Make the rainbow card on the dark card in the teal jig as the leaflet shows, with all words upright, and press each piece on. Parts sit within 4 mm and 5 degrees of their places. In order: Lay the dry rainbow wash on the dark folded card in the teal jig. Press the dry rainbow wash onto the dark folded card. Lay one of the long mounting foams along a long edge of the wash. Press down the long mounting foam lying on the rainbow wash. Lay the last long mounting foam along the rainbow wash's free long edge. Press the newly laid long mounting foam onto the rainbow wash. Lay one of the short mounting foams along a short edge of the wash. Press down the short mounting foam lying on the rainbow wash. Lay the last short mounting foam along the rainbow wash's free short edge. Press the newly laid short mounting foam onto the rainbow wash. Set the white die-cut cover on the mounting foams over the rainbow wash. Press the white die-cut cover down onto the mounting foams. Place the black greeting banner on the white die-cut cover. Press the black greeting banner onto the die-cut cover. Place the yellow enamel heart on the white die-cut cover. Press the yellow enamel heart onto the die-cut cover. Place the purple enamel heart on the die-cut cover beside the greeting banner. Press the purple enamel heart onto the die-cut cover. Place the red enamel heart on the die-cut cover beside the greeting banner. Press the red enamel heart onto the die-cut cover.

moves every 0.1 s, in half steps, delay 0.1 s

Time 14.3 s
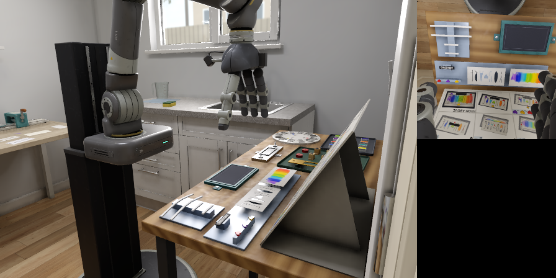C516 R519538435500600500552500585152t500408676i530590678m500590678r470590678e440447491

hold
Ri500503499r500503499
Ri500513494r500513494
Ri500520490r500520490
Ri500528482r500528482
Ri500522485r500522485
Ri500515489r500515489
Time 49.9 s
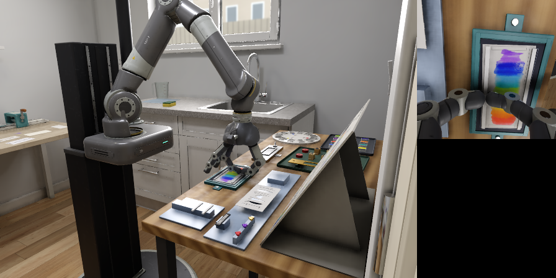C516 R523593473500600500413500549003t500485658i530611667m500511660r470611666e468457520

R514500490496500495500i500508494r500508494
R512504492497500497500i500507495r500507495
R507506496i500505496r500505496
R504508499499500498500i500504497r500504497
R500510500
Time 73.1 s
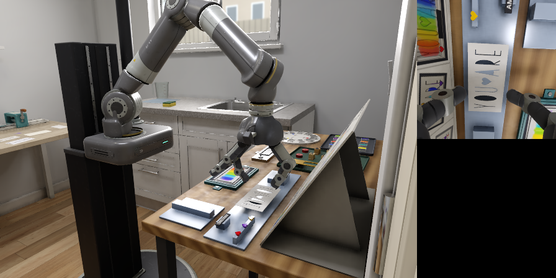C516 R531581429501600499415501552061t500457668i530623659m500541670r470622659e480464500

R498508501
R498518501
R500530500
R500536500
R498532501
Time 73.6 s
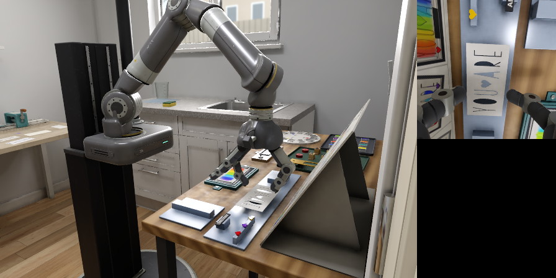C516 R531585429500600499414501552061t500457668i530623659m500541670r470622659e482466499

R498522501
R500512500
R500506500
hold
R500502500
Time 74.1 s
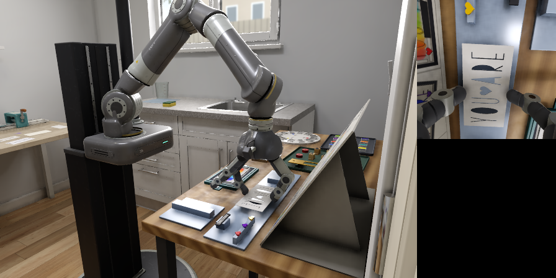C516 R530590429501600499414501552061t500457667i530622659m500541670r470622660e484467498

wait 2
Rt500502497i500502498r500502498
Rt500504497m500498500
Rt500504499i500500499m500494499r500501499
Ri500497502m500493499r500498502
Ri500496504r500496503
Ri500497502r500495504
Rt500502500i500498501m500495499r500495503
Rt500503499i500495504m500495498r500497502
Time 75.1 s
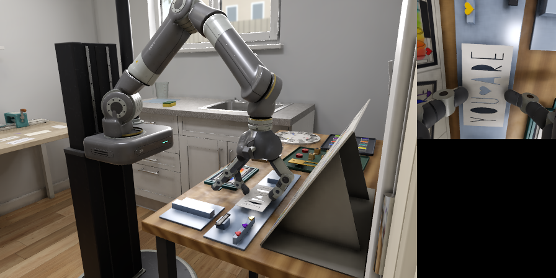C516 R530590429501600499414501552053t500461666i530615665m500537669r470614666e484467498

Ri500492505m500495498r500497502
Rt500502499i500492505r500499501
Rt500502499i500496503m500496498
Rr500501499
Rt500503499i500505497
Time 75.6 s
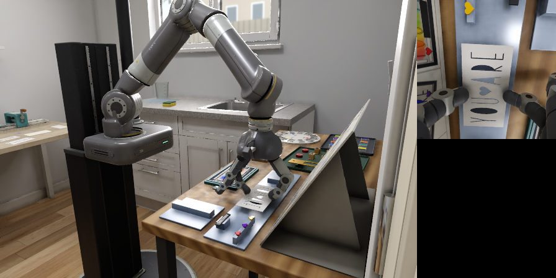C516 R530590429501600499414501552051t500461665i530604673m500535668r470608670e484467498

R500502500
Rt500503498m500495497r500497502
Rr500495503
R500498500
R500490500
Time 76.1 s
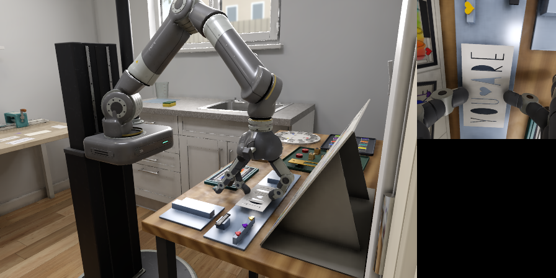C516 R530590429501600499414501552052t500461664i530608670m500536666r470604673e484467498

R500480500
R498474501t500504498r500498501
R496474509
R493476525
R486484552
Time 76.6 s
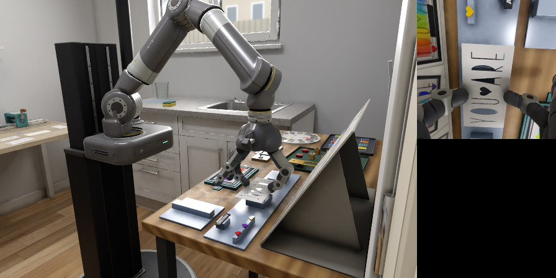C516 R530584432501600499414501552052t500461664i530608670m500536666r470602674e480464501

R478492573m500494498r500498501
R472496591
R468498603
R467500608
R468502605
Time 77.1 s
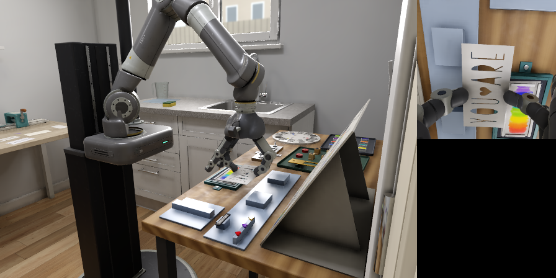C516 R522583457501600499414502552052t500461664i530608670m500536666r470600674e464454513

R471508594
R475514578
R485520554
R491524532
R496522514
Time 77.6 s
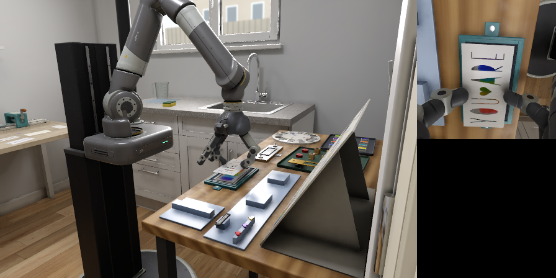C516 R516587476501600499414501552052t500461664i530608670m500536666r470600674e456451518

R499514502
hold
hold
R500500500
hold
hold
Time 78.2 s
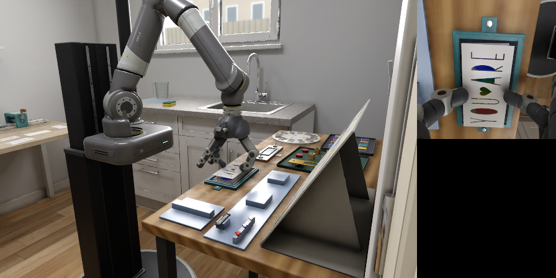C516 R516589477501600499414501552052t500461664i530608670m500536666r470600674e458451519

R500500500
R501504502501500502500
R501508502
R500510500502500501500
R498510501
R500510500
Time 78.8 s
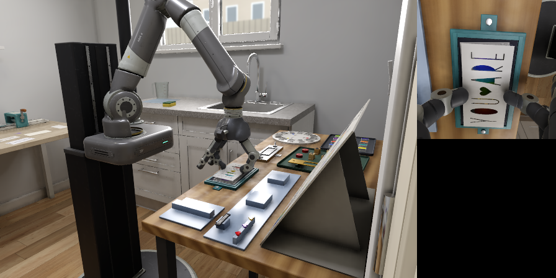C516 R516591477499600501414499552052t500461664i530608670m500536666r470600674e460453519

R500508500
R500504500
R498504501
hold
hold
R500500500500500500500
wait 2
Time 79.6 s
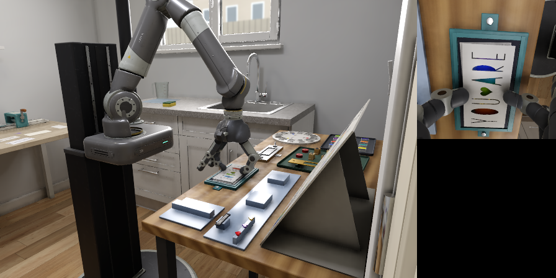C516 R516592477500600500414500552050t500462663i530608670m500535665r470600674e461453519

hold
Rm500496498r500500499
R498502501t500501501i500505496m500499501r500509494
Rt500498503i500510493m500504504r500520487
Rt500497504m500506505r500520486
R498504501501500502500t500495505i500509493m500507505r500515488
Rt500494504m500508504r500509493
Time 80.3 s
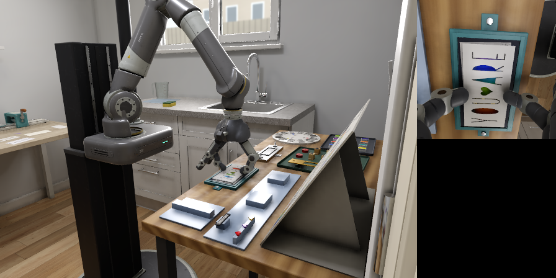C516 R516591477500600500414500552052t500461665i530614666m500536668r470618663e461453519

Rt500494503i500505496
Rt500494501i500505496m500506502
R500508500i500505496
Rt500494500i500505496m500506502
Rt500497499i500505496
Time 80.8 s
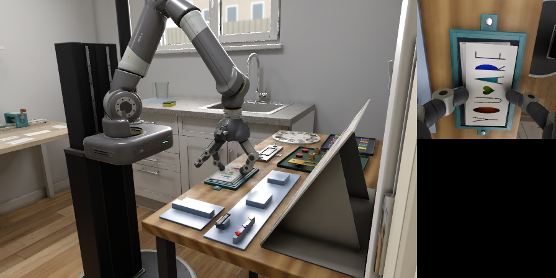C516 R516591477500600500414500552060t500458667i530619662m500541670r470625657e461453519

R498504501t500500498i500505495
Rt500501500m500505501
R500498500t500500502
R500494500
R500492500t500500502m500502500
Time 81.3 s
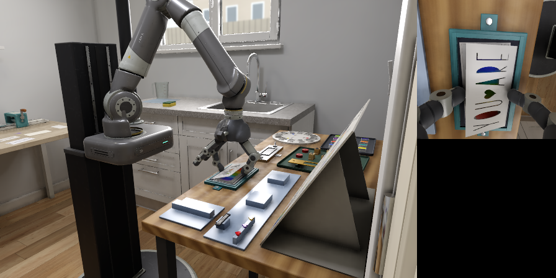C516 R516591477499600501414499552065t500456667i530624657m500544671r470625657e460453519

R498492501m500498499
Rm500496499
R500498500
hold
hold
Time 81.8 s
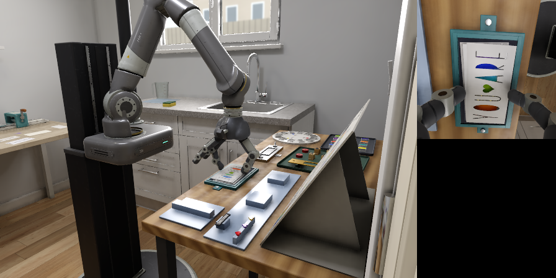C516 R516590477499600500414499552063t500456668i530625657m500542671r470625657e459452519

R498496499499500498500
R495494497497500497500
R489492491496500493500
R483494486495500489500e463484494
R484498488495500489500e471490500
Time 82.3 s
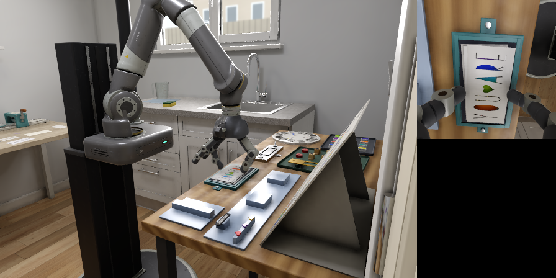C516 R514589475504600498414504552063t500456668i530625657m500542671r470625657e454450517

R490500495496500495500e487496506
R498504499498500499500
R499508498
hold
R500502500
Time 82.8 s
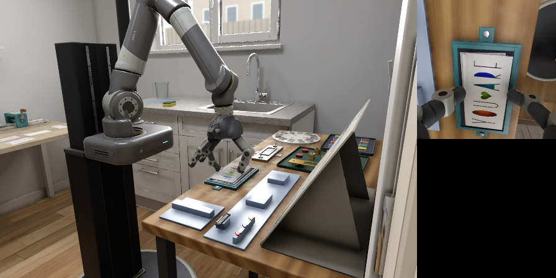C516 R513589474508600495415509551063t500456668i530625656m500542671r470625657e453449518

R504502499
R505502496
R503500497
R502500499
R502500499
